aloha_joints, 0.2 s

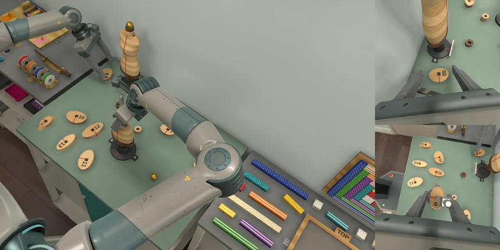R joints 109 26 -107 107 -70 55 -17, 558 10 182, -1 38 -93, 100 2 0, 58. L joints 75 42 -75 60 -77 69 -55, 787 319 56, 20 -47 -86, -92 -40 0, 90. Torso joints 660. Base. Camera 51 -503 1199, 52 27 -81, 60 -79 13
[1.313, 0.741, -1.315, 1.053, -1.340, 1.209, -0.958, 0.70, 1.899, 0.460, -1.876, 1.876, -1.221, 0.967, -0.289, 0.45, 0.660, 0.000, 0.000, 0.000]

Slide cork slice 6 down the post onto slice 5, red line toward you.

[1.313, 0.741, -1.315, 1.053, -1.340, 1.209, -0.958, 0.70, 1.898, 0.460, -1.877, 1.877, -1.223, 0.966, -0.288, 0.45, 0.660, 0.000, 0.000, 0.000]
